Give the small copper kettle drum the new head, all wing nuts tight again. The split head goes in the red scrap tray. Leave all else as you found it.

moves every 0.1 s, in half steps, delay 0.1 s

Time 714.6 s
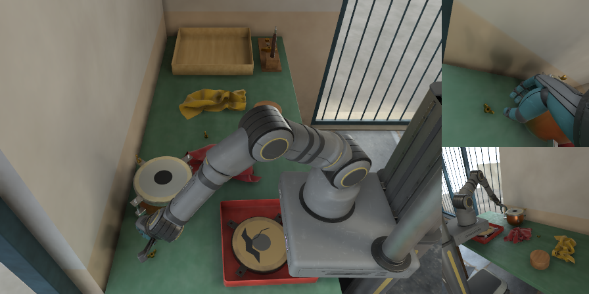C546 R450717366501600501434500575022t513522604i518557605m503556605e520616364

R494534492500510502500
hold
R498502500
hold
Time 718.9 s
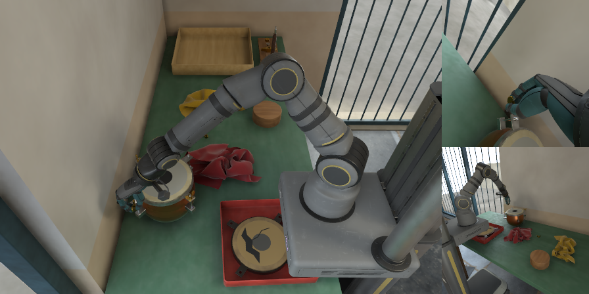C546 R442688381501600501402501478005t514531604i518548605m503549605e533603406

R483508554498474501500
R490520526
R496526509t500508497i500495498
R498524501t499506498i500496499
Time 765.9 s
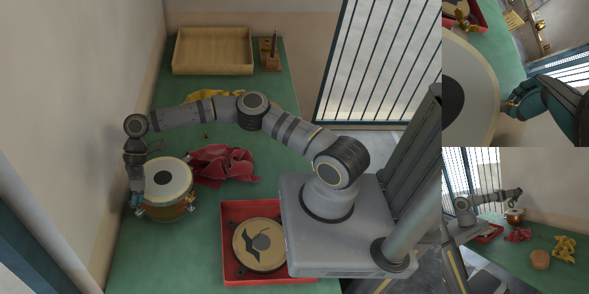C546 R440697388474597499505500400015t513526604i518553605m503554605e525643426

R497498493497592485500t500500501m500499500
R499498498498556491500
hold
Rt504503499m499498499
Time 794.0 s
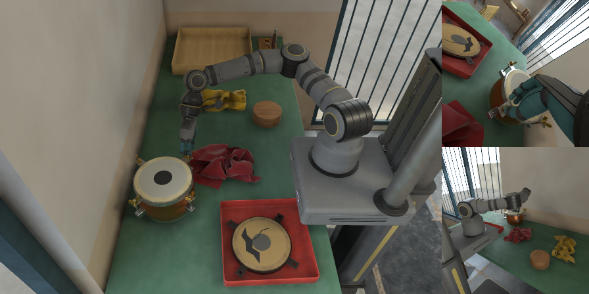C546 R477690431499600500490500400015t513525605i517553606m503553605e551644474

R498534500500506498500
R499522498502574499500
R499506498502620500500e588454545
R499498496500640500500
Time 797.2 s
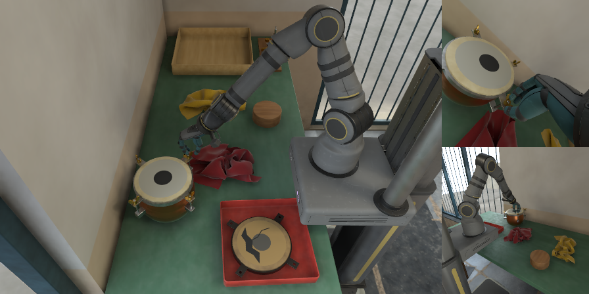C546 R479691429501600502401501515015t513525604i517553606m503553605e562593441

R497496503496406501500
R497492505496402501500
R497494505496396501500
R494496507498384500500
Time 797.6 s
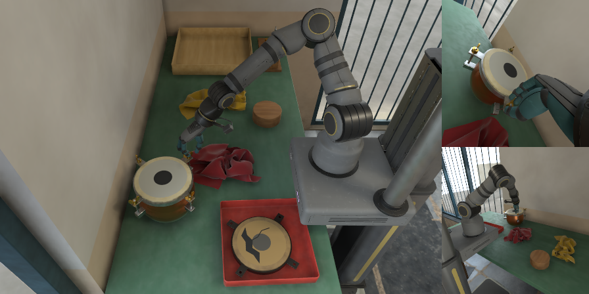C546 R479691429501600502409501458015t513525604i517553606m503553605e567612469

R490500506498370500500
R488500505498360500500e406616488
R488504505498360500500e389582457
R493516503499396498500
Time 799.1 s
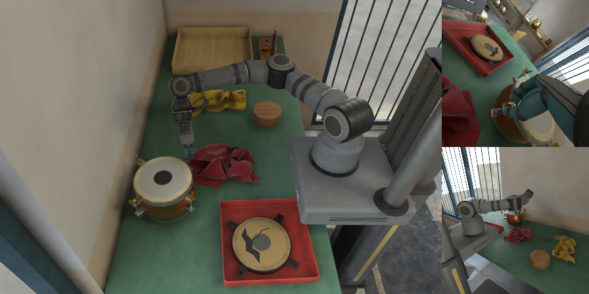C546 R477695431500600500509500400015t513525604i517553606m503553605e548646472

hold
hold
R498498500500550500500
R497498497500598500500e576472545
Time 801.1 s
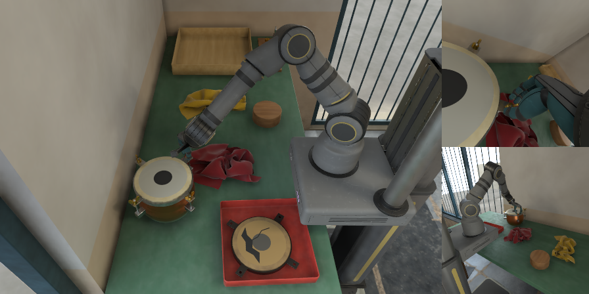C546 R474695431499600499478500598017t513524605i517553606m503553605e542605433

R501494502500614498500m501499500
R504484501500566498500
R502474499502494499500
R500472498502428500500t501503500
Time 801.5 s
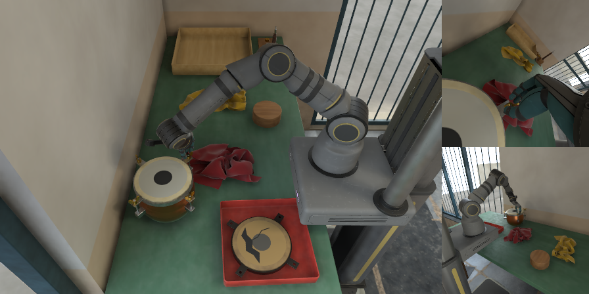C546 R474694431500600500528500596016t513525604i517553606m504554605e535612431

R500478498500382500500e572428519
R503488497500362500500t499499500m499501500e584426526
R507496496500356500500e588434527
R510498494500356500500
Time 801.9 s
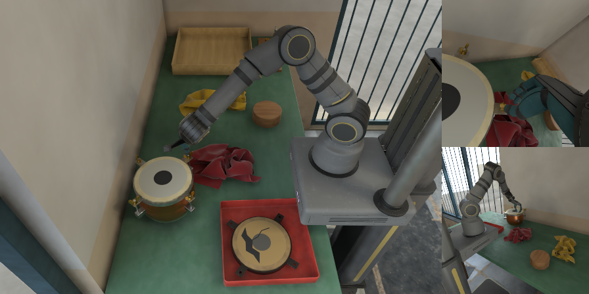C546 R474691431500600500451500587014t514527604i517553606m504553605e549599435

R510500494500362500500
R509500498500372500500t499499500
R507502497499382498500e543494545
R506502499499392498500
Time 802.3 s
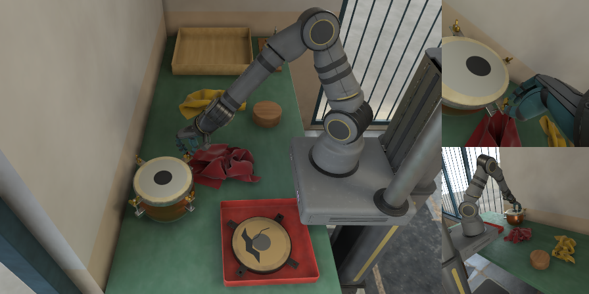C546 R476691430500600501406500533015t513526604i517553606m503553605e558593437

R502502500498402500500e529560638
R499498504498406501500
R497494505495402503500
R496492507496396501500
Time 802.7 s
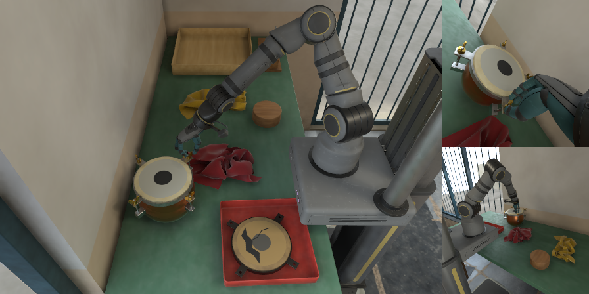C546 R477691429501600502406502465016t513525604i517553606m503553605e565608465

R499494506496386501500
R499498506498374500500
R499500504498362500500e425630505
R497502503498356500500
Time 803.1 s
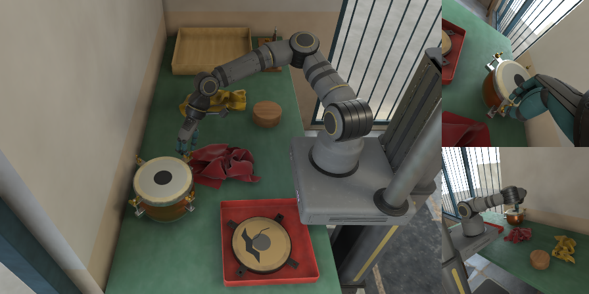C546 R476690431500600501454501411016t513525604i517553606m503553605e560637478

R498510501498376500500
R500526500499424498500
R500534500500490498500e491522496
R500526498502562499500e543496529
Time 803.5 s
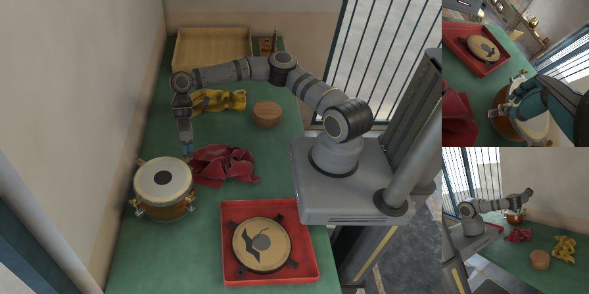C546 R476694431500600500506500400016t513525604i517553606m503553605e548645472

R499510498502612500500e584468546
R499502496500638500500
R497498495498638501500
R497498495498626501500m500499500
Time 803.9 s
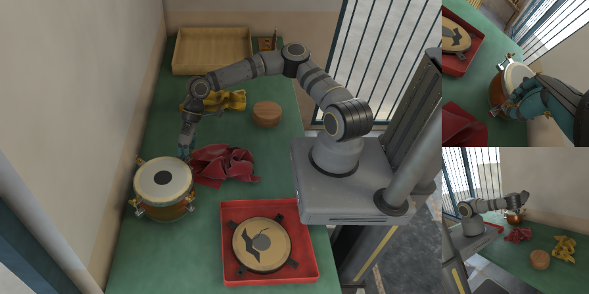C546 R476696430500600501446501416017t512525604i517553606m503554605e559640478

R497500497498616501500t501501500
R499502498498602500500t502501500e485322373
R499502498500592500500m500499500e469342336
R498498500500582502500
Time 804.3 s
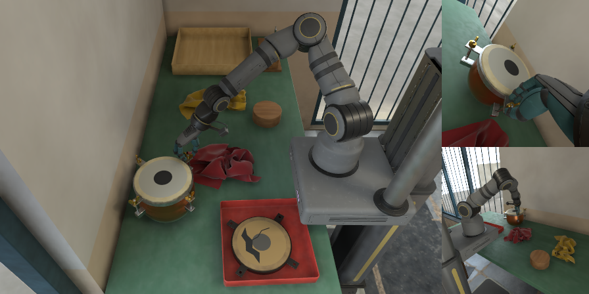C546 R476696430501600500405501469017t511524604i517553606m503554605e562612467

R496492501500584502500t502502500
R493490503500602502500t502502500
R491492504501624502500m500498500
R490494506501640502500t502502500e450518461
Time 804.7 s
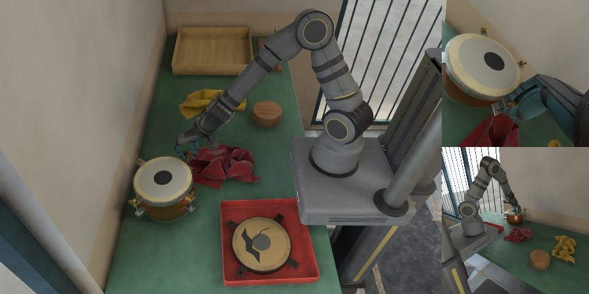C546 R475696430501600499406501533017t513524605i517553606m503555606e556596440

R493494504501644502500e435536472
R497496505502646500500t502503499m500498499
R499498504502646500500t501504499
R501498504502646499500e419570470
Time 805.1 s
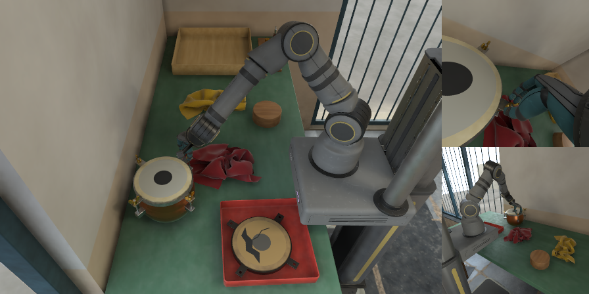C546 R474696431500600499466501594017t513524605i517553606m503553606e544603435

R501498504502638499500
R501498502502596499500t501503500
R502498500502548499500
R502498500
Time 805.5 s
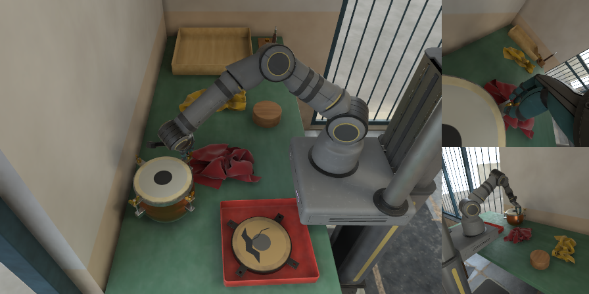C546 R474696431500600500527500596015t513526605i517553606m504554606e535612432

R502498500500502500500m500498499
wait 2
Rt500501499
R500494502
R500482502t499500499
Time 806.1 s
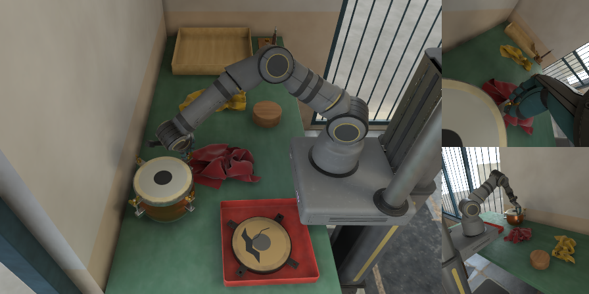C546 R474696431500600500529500596015t514526605i517553606m504554605e534613431

R500474502500474500500m500498499
R498472500500428502500e546448515
R501478496500384502500e571428523
R507486496500362500500t500499500m500501500e586424527
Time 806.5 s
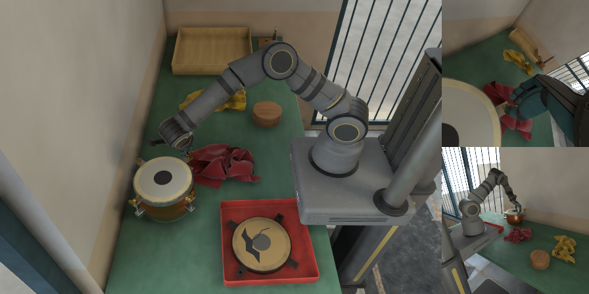C546 R474692431499600500505500600014t513526604i517553606m504552605e541606433

R512494495500358500500t500499501e593430522
R514498495500358500500m500501501e592442520
R514500495500362500500e582456519
R511500496500370500500
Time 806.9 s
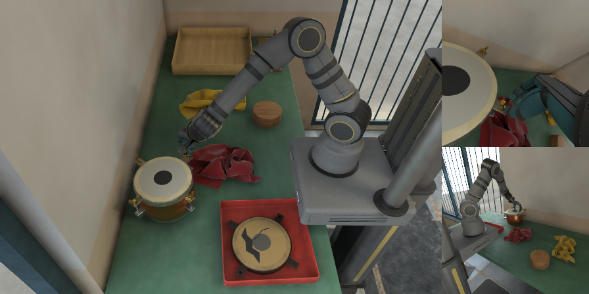C546 R475691430500600500435500576015t513525604i517553606m504553605e553597436

R509502498498380500500
R506502499498392500500e533514576
R502500500498402500500
R499498504498410501500
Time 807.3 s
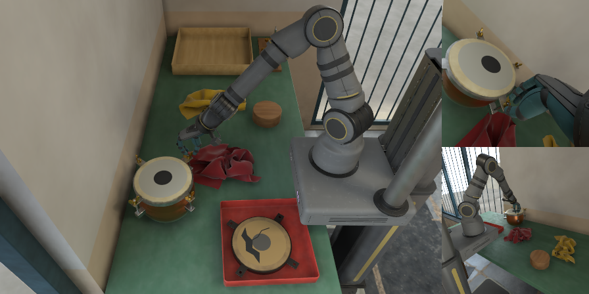C546 R478691429501600501400501502015t513525605i517553606m504553606e563596448

R497494505498406501500
R497494505498400501500
R497494505498390501500
R496498507498376500500e463674561
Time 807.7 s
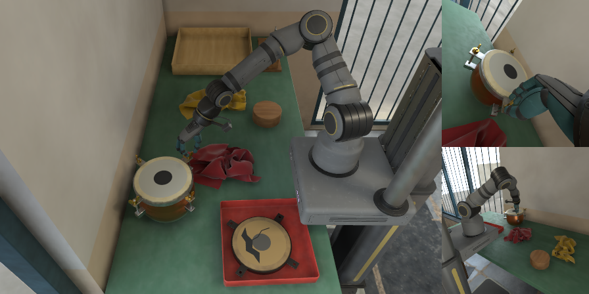C546 R478691430500600501412501453015t513525605i517553606m504553606e566614471

R494500507498364500500e429642514
R493502504499356498500e401606475
R493506503498370500500
R496524501498414500500
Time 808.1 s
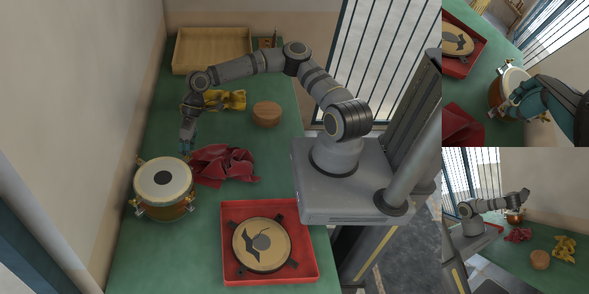C546 R477690431499600500482500402015t513525605i517553606m504553606e552643475

R498536500500474498500
R500530498502548499500
R500512498502602499500e574468542
R499500498502634500500e595438543
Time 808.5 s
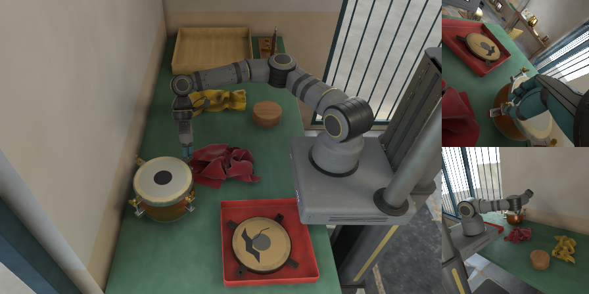C546 R476696431500600500490500401015t513525605i517553606m504553606e554644476

R499498496500640500500
R497498495498628501500
R497500495498616501500
R497502497498602501500m500499499
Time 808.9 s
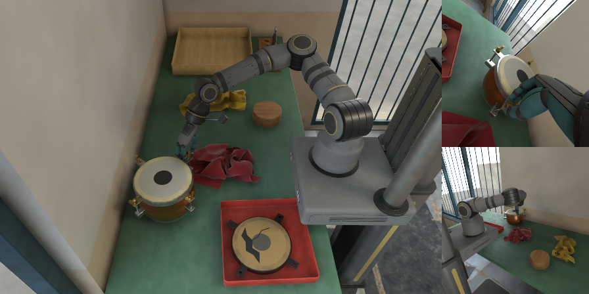C546 R476696430501600501421501438016t512525605i517553606m504554606e564623475

R499502498500590502500e474338356
R498498500500580502500t502501499e471376353
R498494500500576502500
R496494501500588502500
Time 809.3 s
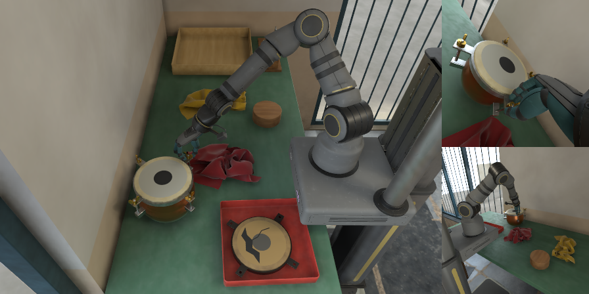C546 R475696430501600500401501488016t512525604i517553606m504554605e559599451

R493496503500610502500
R491496504501632502500m499498499
R493496504502642500500
R495496505502644500500m499498499
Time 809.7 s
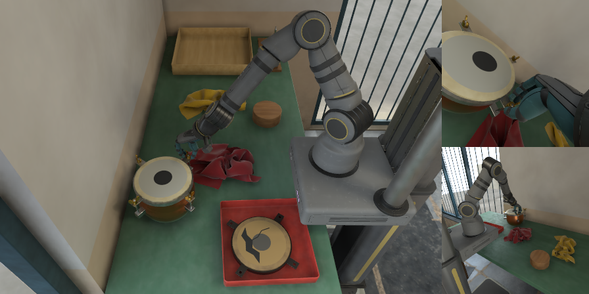C546 R475696430500600499410501544017t513524604i517553606m504554605e555598443

R499498504500644500500
R501500504500646498500t502503500m500498500e420566467
R501500504500646498500
R501494502501618496500m501498500
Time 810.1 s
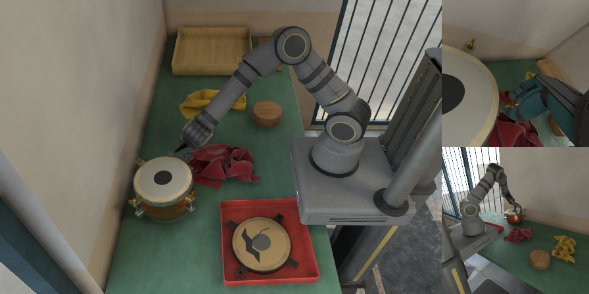C546 R474696431499600499487501599017t513524604i517553606m503554605e538609436

R502484500502570499500t501503500
R502476499502502499500t501503500e504496501
R500474498500434500500e539456516
R503478497500386500500e568430524
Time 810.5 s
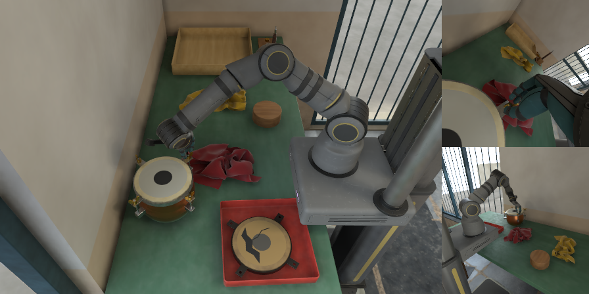C546 R474693431499600500521500598015t513526605i517553606m504553605e537610434

R509486496500362500500t500499500m500501500e586422527
R516494493502356500500t499498500e595428525
R518498494500356500500e595438523
R518500494500356500500e590452521
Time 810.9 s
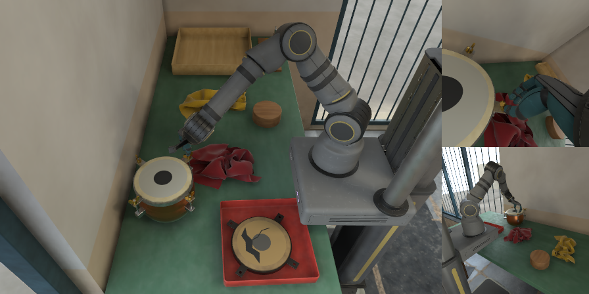C546 R475691431499600500453500588014t514526605i517553606m504553605e548600438

R515500495500356498500e574470528
R513502497500366498500e555492546
R506500499498384500500e539524587
R501500502498400501500
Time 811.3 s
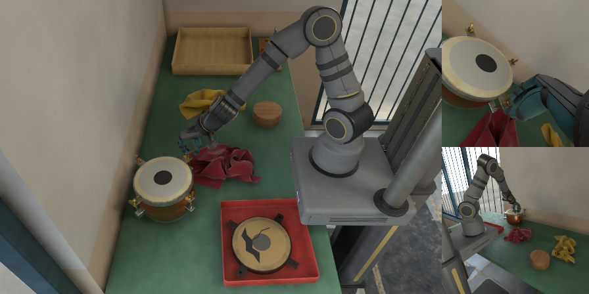C546 R478691429501600501402501520016t513525605i517553606m504553605e562594443

R497498505498408501500
R497496505498404501500
R497494505496398501500
R495496505496386499500
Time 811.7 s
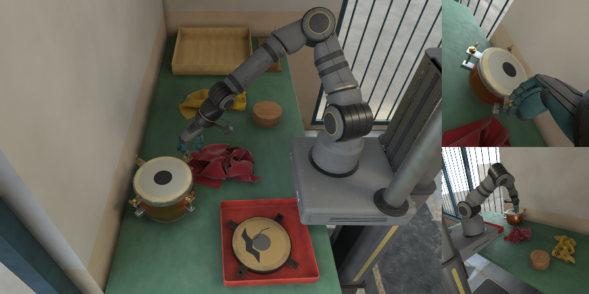C546 R479691429500600502408501461016t513525605i517553606m504554605e567610468

R492498506498372500500e450662539
R489502504500362500500e411622493
R488502505500356500500e387584457
R491514502500386500500e403552450
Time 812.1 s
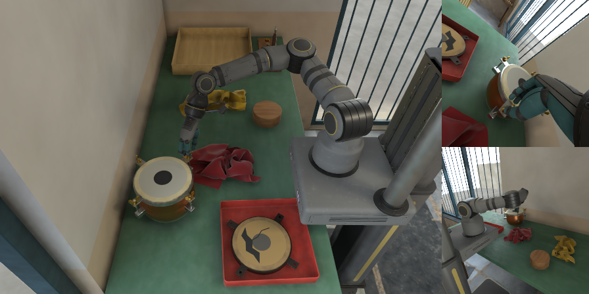C546 R477691431499600500469500405016t513525605i517553606m504554605e555642476

R496530501499432498500e437530462
R498534500e477520484
Re493508494
R500506500502500500500
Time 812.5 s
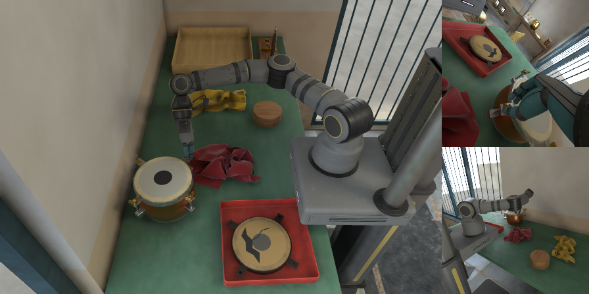C546 R476695431500600499509499400016t513525605i517553606m504554605e548647472

hold
R500498500
hold
hold
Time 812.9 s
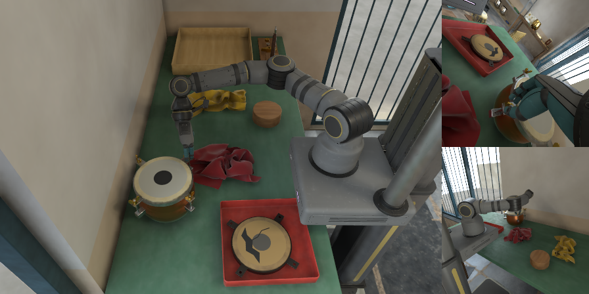C546 R476696431500600500509500400016t513525605i517553606m504554605e548647472

R498500500500550500500
R497500497502598500500e576470545
R499498498500636500500
R499498496498640501500
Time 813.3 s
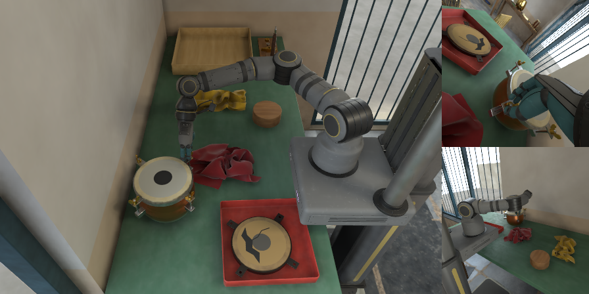C546 R476696431500600502464502407016t512525605i517553606m504554605e557642477

R497498497498630501500e561374494
R497500497498618501500
R497502497498606501500
R499502498500594502500t501501500
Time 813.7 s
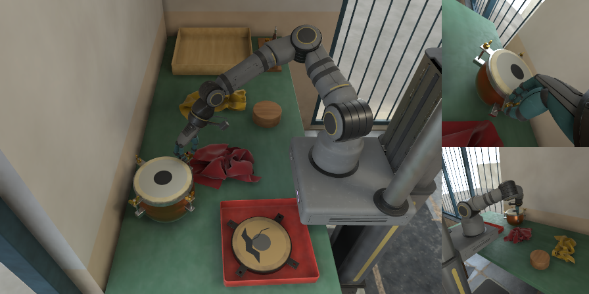C546 R475696430501600501410501457017t512524605i517553606m504554605e563617471

R499500498500586502500m499499500
R498494500500582500500m499498500
R496492501498594501500
R493494503500616502500
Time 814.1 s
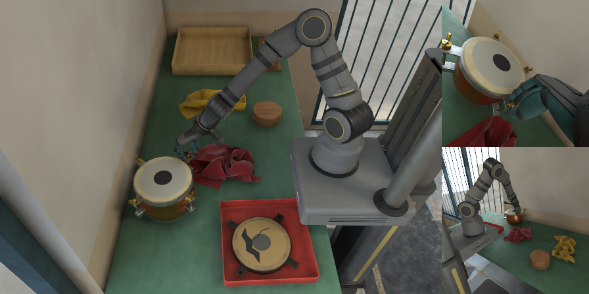C546 R475696430501600500400501508017t512524605i517553606m503555606e558597445

R491496504501634502500t502502500m500497499
R493498504502644500500
R497498505502646500500m501498498
R499500504500646498500t502504499
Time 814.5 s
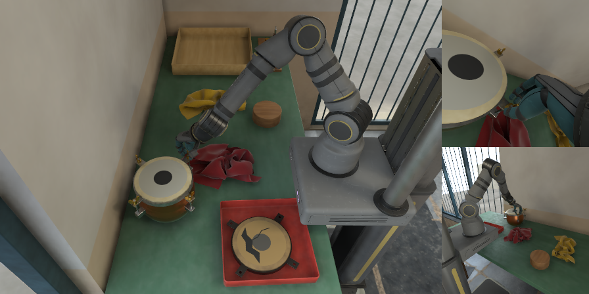C546 R474696431499600499430500572017t512523605i517553606m503553606e552598439

R501500504500644498500e418570472
R501502504501644496500
R503496503501614496500t502504499m500501501
R504486501501566496500
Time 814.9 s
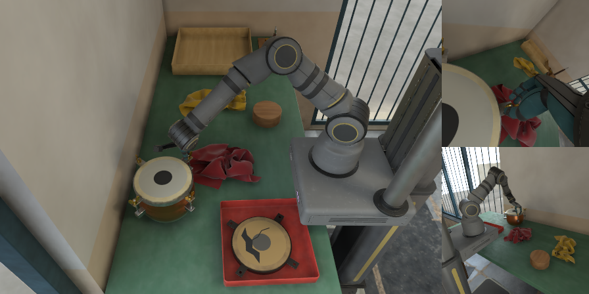C546 R474695431499600500519500598016t512524605i517553606m504553604e536612433

R502476499500494498500t502504499
R502474499500428498500e541452516
R501480496500382500500e568430526
R503490497500362500500t500499500e581428530
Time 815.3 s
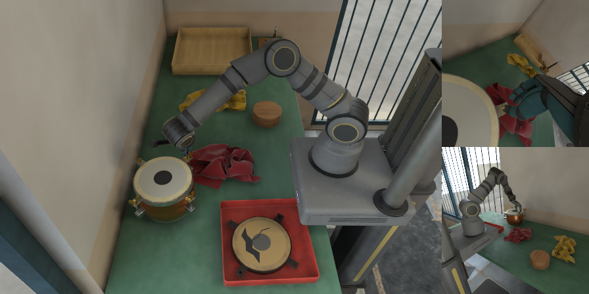C546 R474692431500600500503500600013t514528604i517553606m504554605e537609433

R503496495500358500500t499498501e586434527
R503500495500356498500t499497501
R505500495500360498500
R505500497500368500500
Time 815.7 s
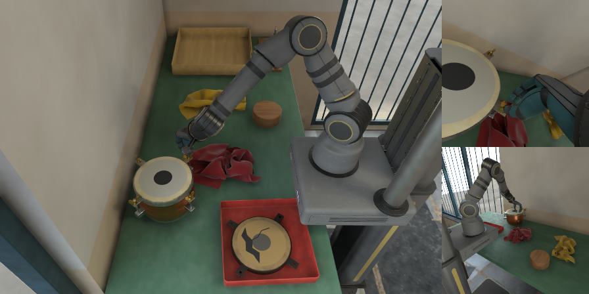C546 R474691430500600501419500558015t513525605i517553606m504554605e555596439

R506500499498378500500e548496550
R504502499498390500500
R501502502498400500500
R500498502498406501500
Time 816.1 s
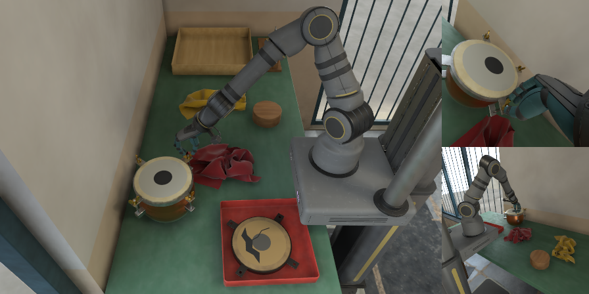C546 R476692429501600502400501492016t513525605i517553606m504554605e562598451

R499494504496400501500
R499492506496392501500
R501494506496380499500
R501498506498370500500e453662542
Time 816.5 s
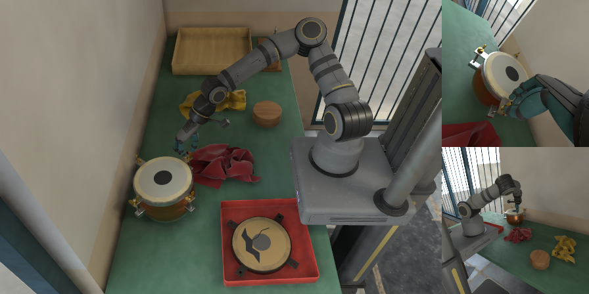C546 R476691430500600502425501434016t513525605i517553606m504554605e564626476

R503500505498360500500
R503504505499356498500
R502514500497386497500
R500530498497434497500
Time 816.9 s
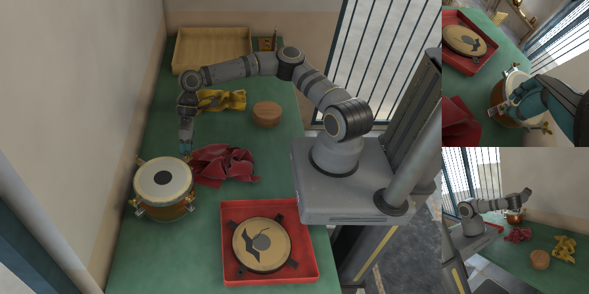C546 R476691431499600501498501400016t513525605i517553606m504554605e550643473

R500534498499506498500e500518502
R500522498502574499500e555496536
R500508498502620500500
R499498496500640500500
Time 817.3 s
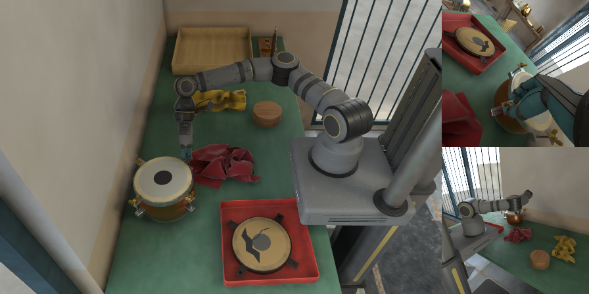C546 R476696431500600502472502404016t513525605i517553606m504554605e555643477

R499498496498636501500
R497498495496622501500e537354466
R497502497498610501500
R497502497498598501500t501501499e482334377
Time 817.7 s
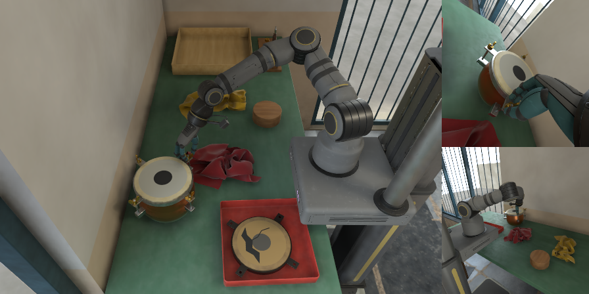C546 R476696430500600501417501444017t512524605i517553606m504554606e564627476

R499502498500588502500e467346336
R498498500500580502500t501502499m499498499e465382325
R496492499500580502500e472420348
R493490503500600502500e475462396
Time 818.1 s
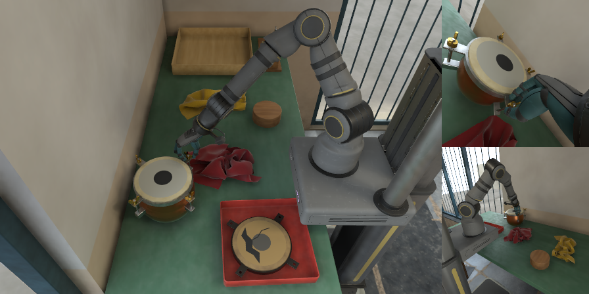C546 R475697430501600500400501494017t512524604i517553606m503554605e559600452

R491490504500622502500
R492494506501640502500t502502500
R495496505502646500500
R497498505502646500500
